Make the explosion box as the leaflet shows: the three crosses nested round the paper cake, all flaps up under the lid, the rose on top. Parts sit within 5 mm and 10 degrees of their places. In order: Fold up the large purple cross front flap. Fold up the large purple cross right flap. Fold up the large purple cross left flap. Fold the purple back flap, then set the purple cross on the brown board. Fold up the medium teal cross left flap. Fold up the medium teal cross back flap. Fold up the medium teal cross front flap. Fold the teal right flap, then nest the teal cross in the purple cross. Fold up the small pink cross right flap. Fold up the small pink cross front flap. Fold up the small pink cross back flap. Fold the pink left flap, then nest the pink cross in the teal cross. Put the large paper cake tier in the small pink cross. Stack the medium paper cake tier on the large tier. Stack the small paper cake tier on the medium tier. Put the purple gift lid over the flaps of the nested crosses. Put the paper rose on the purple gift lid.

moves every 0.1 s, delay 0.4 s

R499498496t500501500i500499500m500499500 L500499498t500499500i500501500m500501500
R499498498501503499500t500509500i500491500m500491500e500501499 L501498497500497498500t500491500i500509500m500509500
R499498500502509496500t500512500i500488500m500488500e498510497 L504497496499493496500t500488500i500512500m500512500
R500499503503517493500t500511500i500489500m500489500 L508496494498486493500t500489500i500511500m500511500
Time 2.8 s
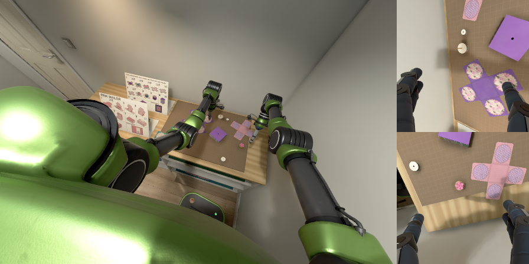C559 R589691364500600500544500590126t500425646i512574647m488574647e575605301 L524691413521588543461548421126t500575645i512426647m488426647e481634325 E526559

R501498504504525490500t500510499i500490499m500490499 L512494493496480490500t500489500i500511500m500511500
R502497503506532489500t500511500i500489500m500489500 L516492491495474488500t500489500i500511500m500511500
R503496500507537488500t500511500i500489500m500489500 L518490490495470487500t500489500i500511500m500511500
R505495496508540489500t500512500i500488500m500488500 L520489489494468487500t500489500i500511500m500511500
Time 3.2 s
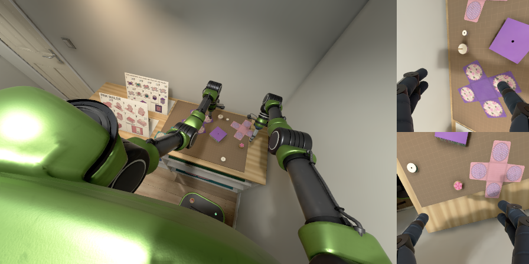C559 R589691365502600501549498587111t500435646i512563647m488563647e574606300 L525690413521588543466548419112t500565646i512436647m488436647e481634324 E526559

R506494492508543490500t500511500i500489500m500489500 L521488489494467487500t500489500i500511500m500511500
R507493487508545491500t500511500i500489500m500489500 L522487489493466487500t500489500i500511500m500511500
R507493483508547493500t500511500i500488500m500488500 L524487488492465487500t500489500i500511500m500511500
R506491479509549495500t500512500i500488500m500488500 L526486486491463487500t500489500i500512500m500512500
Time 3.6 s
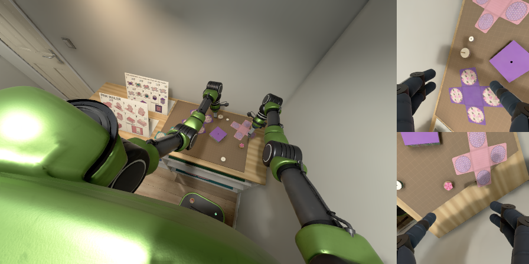C559 R591691366516599504576485563086t500448646i512551647m488551647e572618293 L531688410520587545498546411086t500552646i512449647m488449647e481635323 E526559

R505490476511551497500t500512500i500488500m500488500 L528486485489463487500t500488500i500512500m500512500
R504488474512552500500t500512500i500488500m500488500 L531485483488462486500t500488500i500512500m500512500
R503486473514553503500t500513500i500487500m500487500 L535484481487462485500t500487500i500513500m500513500
R502482473516554506500t500513500i500487500m500487500 L539482478485461484500t500487500i500513500m500513500
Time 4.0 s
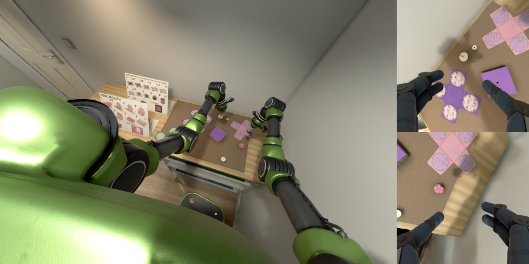C559 R593688363528596501595472515058t500462646i512537647m488537647e570631283 L538684407515588545539536416060t500539646i512462647m488462647e481636321 E526559

R501479472518554509500t500504499i500497499m500497499 L543481476484461482500t500496499i500502499m500502499
R501474473521554512500t500511496i500491497m500491497 L548478474481461480500t500491497i500507498m500507498
R500470475524554515500t500503499i500497499m500497499 L553476472480461478500t500495500i500505500m500505500
R501463477527551518500t500511497i500491498m500491498 L556472472479463476500t500494498i500505499m500505499
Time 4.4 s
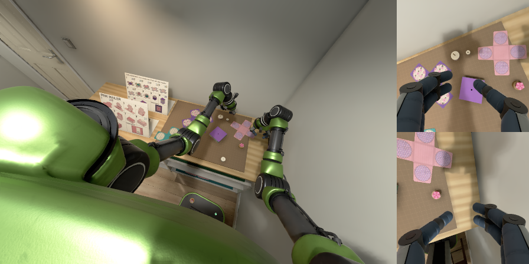C559 R595685355527596498586475455029t500477646i512522647m488522647e568642269 L549679402510592538577517438030t500524646i512477647m488477647e484637319 E526559

R502458479530547519500t500515494i500488496m500488496 L557470472479466475500t500487495i500510497m500510497
R504457482529539517500t500499501i500500501m500500501 L552470474480471476500t500498500i500502500m500502500
R504461485525531514500t500503499i500497499m500497499 L544473478483477479500t500494498i500506498m500506498
R503471490517520510500t500490505i500506503m500506503 L530480485488485485500t500507503i500496502m500496502
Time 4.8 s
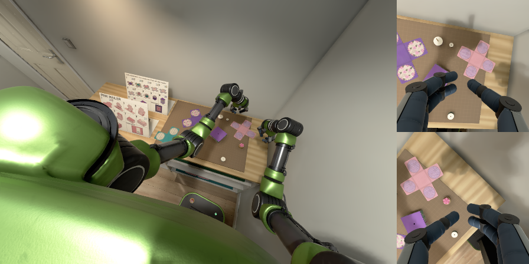C559 R595676347514599509542502410012t500485644i512515645m488515645e565651253 L566672393518596523597487478014t500515645i512484646m488484646e487638316 E526559

R501484495509511505500 L516489492494492491500i500497502m500497502
Lt500506503
R499498500501501500500
hold
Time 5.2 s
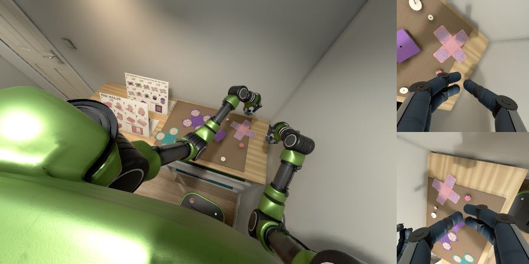C559 R596662342505593536497536407001t500492642i512509644m488509644e560656237 L583663386537592511591462516002t500509643i512489645m488489645e491638313 E526559

hold
hold
hold
R498500498 L498498498
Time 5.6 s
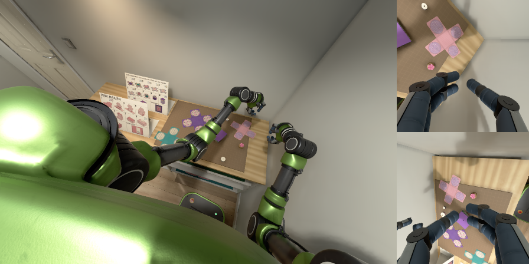C559 R596660341505591541490541409011t500485646i512514646m488514646e559657234 L586661384541591510588458521012t500515646i512486647m488486647e491638312 E526559

R498500498
hold
hold
hold
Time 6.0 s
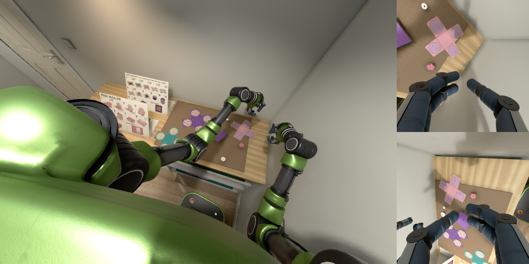C559 R596659341505591541490541409012t500485646i512514646m488514646e558657234 L586661384541591510588458521012t500515646i512486647m488486647e491638312 E526559

R499502499e501503502 L499502498e501502502
R499507499e501509502 L499507498e501507502
R499514499e501516502 L499514499e501515502
R499521499e501522502 L499521499e501521502
R499527499e500526501 L499527499e501525501
R499533499e499527499 L499533499e500527501
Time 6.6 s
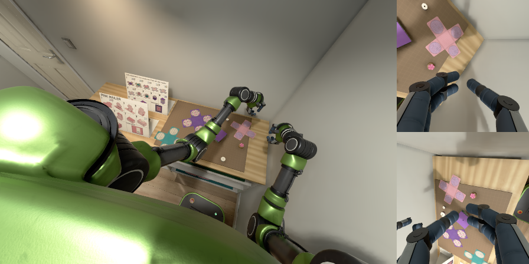C559 R596660341505591541490541409012t500485646i512514646m488514646e558657234 L586661384541591510588458521012t500515646i512486647m488486647e491638312 E526559

R499531499e500527499 L499532499e500526501
R499529499e500526500 L499529499e501525501
R499524499e501526502 L499524499500500500500e501524502
R499525499e501526502 L499524499e501525502
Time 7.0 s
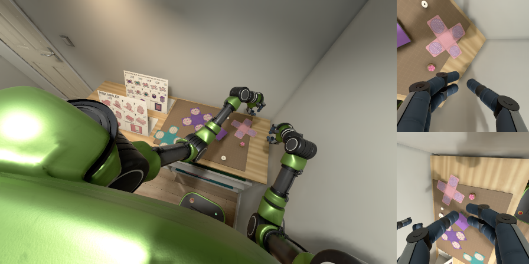C559 R596660341505591541490541409012t500485646i512514646m488514646e558657234 L586661384541591510588458521012t500515646i512486647m488486647e491638312 E526559

R499525499e501527502 L499525499e501525502
R499527500e501527502 L499526500e501526501
R499525499e501527502 L499525499e501526502
R499525499e501527502 L499525499e501526502
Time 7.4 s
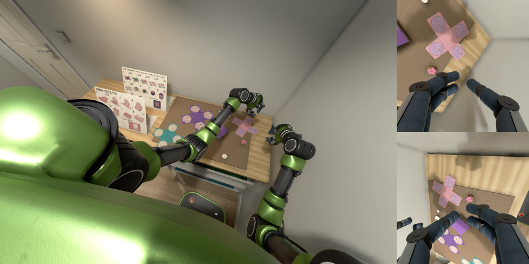C559 R596661341505591541490541409012t500485646i512514646m488514646e558657233 L586663384541591510588458521012t500515646i512486647m488486647e491639311 E526559

R499525499e501527502 L499525499e501526501
R499527499e501527501 L499527499e501526501
R499526499e501527502 L499526499e501526501
R499527499e501527501 L499527499e501526501
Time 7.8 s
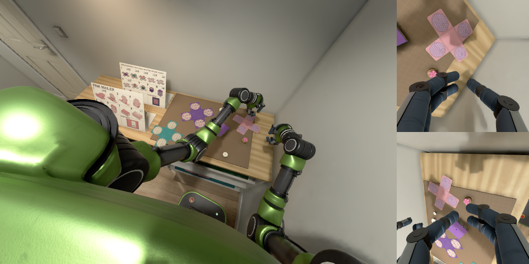C559 R596661341505591541490541409012t500485646i512514646m488514646e558657233 L586663384541591510588458521012t500515646i512486647m488486647e491639312 E526559

R499526499e501527502 L499526499e501526501
R499526500e501527502 L499525499e501526501
R499524500e501527503 L499523499e501526502
R499520499e502526505 L499519500e502525502
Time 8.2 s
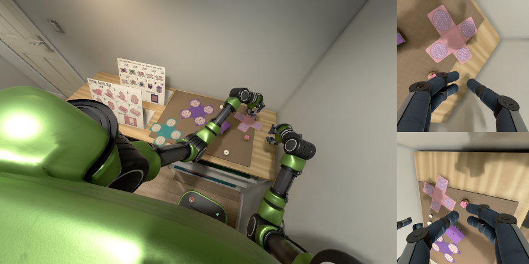C559 R596661341505591541490541409012t500485646i512514646m488514646e558657233 L586662384541591510588458521012t500515646i512486647m488486647e491639312 E526559

R500513499e502520504 L499514500e502518502
R500506499
L499502499
hold
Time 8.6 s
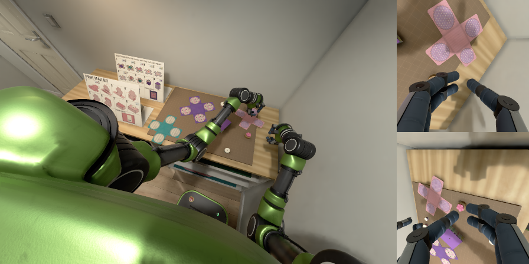C559 R596661341505591541490541409012t500485646i512514646m488514646e558657233 L586662384541591510588458521012t500515646i512486647m488486647e491639312 E526559

hold
hold
hold
B500501501
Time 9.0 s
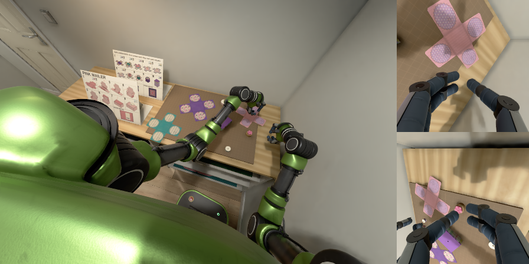C559 R596659341505591541490541409012t500485646i512514646m488514646e558657234 L586660384541591510588458521012t500515646i512486647m488486647e491638312 E526559

R499500499 B501508506
B501520516
B502534526
B502546536
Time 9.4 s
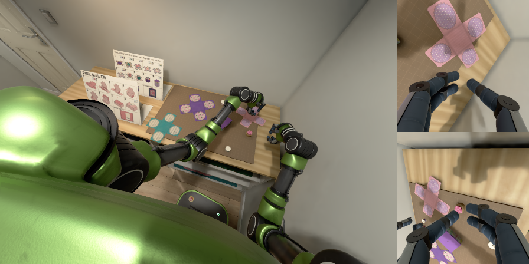C559 R596659341505591541490541409012t500485646i512514646m488514646e559657234 L586661384541591510588458521012t500515646i512486647m488486647e491638312 E526559

B502556543
B502563549
B502565551
B502564550
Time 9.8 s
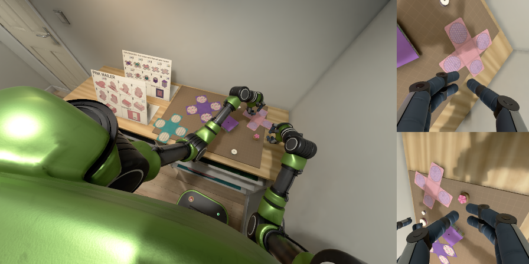C559 R595659342504591541490541409012t500485646i512514646m488514646e558657233 L584661385540591510588458521012t500515646i512486647m488486647e492638312 E526559

B502561547
B502554542
B502545536
B502533527
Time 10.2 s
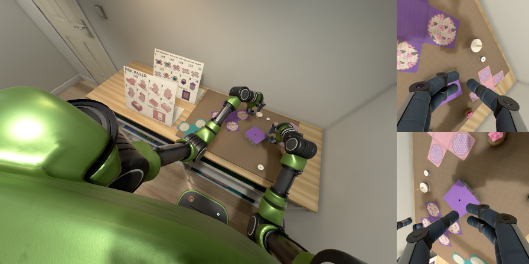C559 R596659341505591541490541409012t500485646i512514646m488514646e562657230 L586661384541591510588458521012t500515646i512486647m488486647e496638309 E526559

B501519516
hold
hold
hold
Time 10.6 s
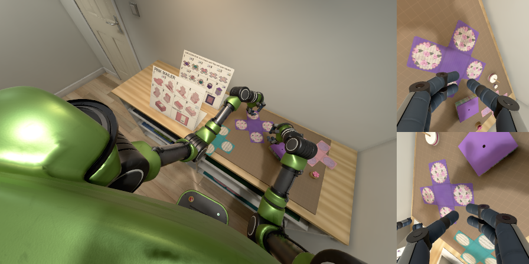C559 R597659340505591540490541409012t500485646i512514646m488514646e562657231 L586661384541591510588458521012t500515646i512486647m488486647e495638310 E527559

hold
R496499502
hold
hold
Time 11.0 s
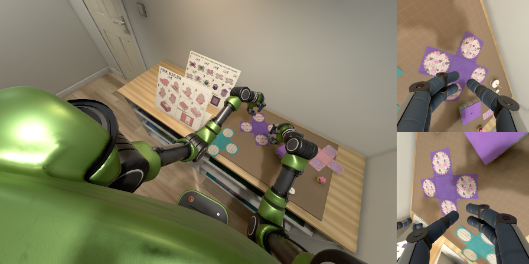C559 R597659341505591541490541409012t500485646i512514646m488514646e558657234 L586661384541591510588458521012t500515646i512486647m488486647e491638312 E526559

hold
hold
hold
hold
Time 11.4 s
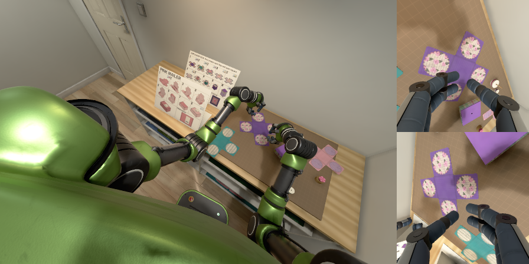C559 R596659341505591541490541409012t500485646i512514646m488514646e559657234 L586661384541591510588458521012t500515646i512486647m488486647e492638312 E526559

hold
E499500
E486496
E459489
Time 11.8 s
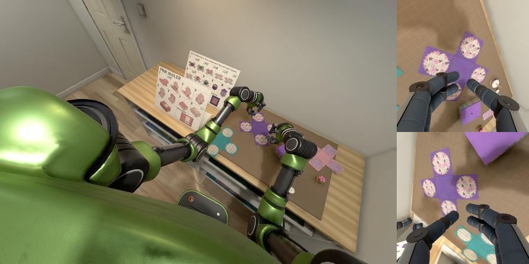C559 R596659341505591541490541409012t500485646i512514646m488514646e558657234 L586661384541591510588458521012t500515646i512486647m488486647e491638312 E526559

E428480
E408475
E410475
E433482
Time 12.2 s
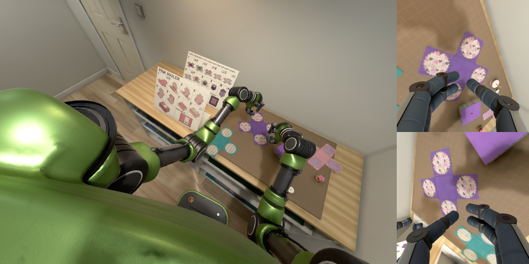C559 R594659343504591541492541409012t500485646i512514646m488514646e559657235 L582661386541591511588458523012t500515646i512486647m488486647e489638312 E525558

hold
hold
hold
hold
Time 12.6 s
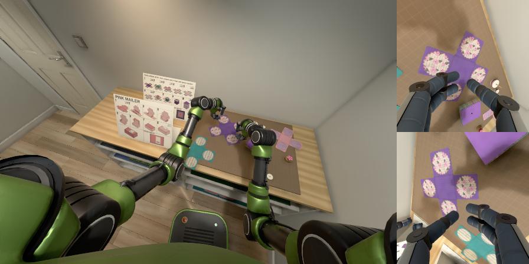C553 R551661368490591540524541412012t500485646i512514646m488514646e554659255 L525662405535591524574458552012t500515646i512486647m488486647e463640303 E505553

hold
hold
R499506500 L499506499t500498500i500503500m500502500
R498513501 L498513500t500494500i500506500m500506500
R497523502 L497523500
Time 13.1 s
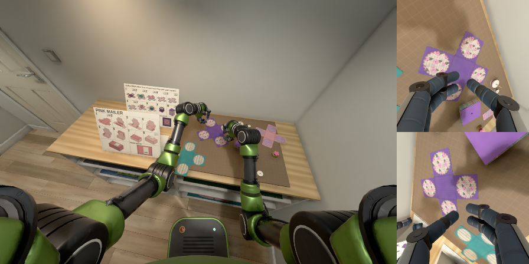C552 R538661372486591538531541414012t500485646i512514646m488514646e552659260 L510663406532591527569458558012t500515646i512486647m488486647e457640300 E500552

R496529503 L496528501t500494500i500506500m500506500
R496534503 L496533501500499500500t500494500i500506500m500506500
R496535503500499500500 L496534502t500496499i500503499m500503499
R497534503 L496534501t500493496i500506497m500506497
R498531502 L497531500t500491496i500508497m500508497
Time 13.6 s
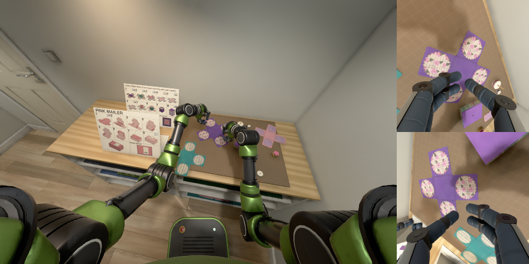C552 R538665373486591538532541414012t500485646i512514646m488514646e552659259 L509666406532591527569458558004t500511646i512490647m488490647e457641299 E500552

R498521501 L498522500t500490496i500509497m500509497
Lt500497499i500503499m500503499
R499503499 Lt500499500i500501500m500501500
hold
